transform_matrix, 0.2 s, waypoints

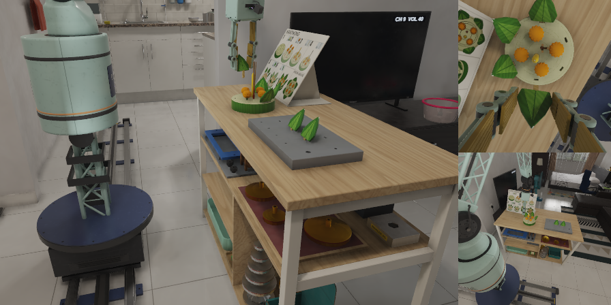R 637 -126 906, -1 11 -99, -96 -28 -2, 60. Camera 218 -1436 1119, 25 88 -40, 96 -27 0
matrix: 0.278 -0.960 -0.005 0.637 -0.955 -0.277 0.107 -0.126 -0.104 -0.025 -0.994 0.906; gripper: 0.060

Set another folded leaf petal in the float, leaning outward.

matrix: 0.317 -0.948 -0.035 0.636 -0.941 -0.319 0.117 -0.122 -0.122 -0.004 -0.993 0.855; gripper: 0.050
